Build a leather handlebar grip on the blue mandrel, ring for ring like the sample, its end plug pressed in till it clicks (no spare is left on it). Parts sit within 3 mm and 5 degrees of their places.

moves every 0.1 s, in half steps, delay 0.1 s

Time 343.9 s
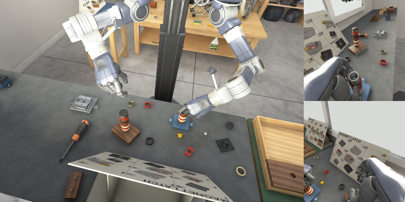C550 R485606351551586504508500400026t516519607i516575608m506543574r490541566l479539559e421597437 L545649364475589539584500554020t517478607i517430608m506455563r490457556l478459551e630625413

Lt500502500m500501505r500502504l500500503
L502496500t500501499m500500506r500501503l500501503
L506482494m500500506r500502506l501502505
L506470488m500500506r500500504l500501503
L492470496m500501505r500500504l500500503
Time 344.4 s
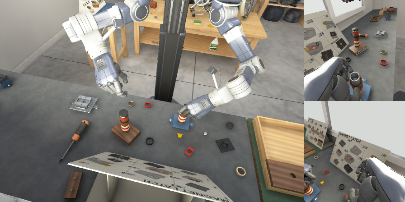C550 R485606351551586504508500400026t516519607i516575608m506543574r490541566l479539559e421597437 L546647363475589539584500554026t517482606i516425608m506455569r490459560l478460555e630624412

L472478511r500500502l500500502
L449496531502500500500r500500502
L433512546r500500502l501500501
L421524556502500502500t500499500r500500502l501500501e472518497
L419530560502500502500r500501501e472520499
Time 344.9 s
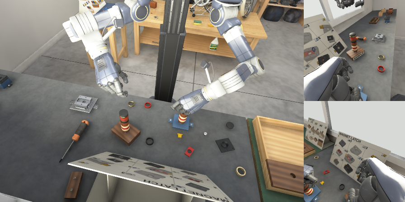C550 R485606351551586504508500400026t516519607i516575608m506543574r490541566l479539559e421597437 L536644368475588540584499554026t517482606i516425608m506456574r490459565l478460558e626624409

L419532560504500502500e466522499
L421532560502500504500l500501501e462524499
L423540558502498504500e462524503
L429548556
L445554543502500502500
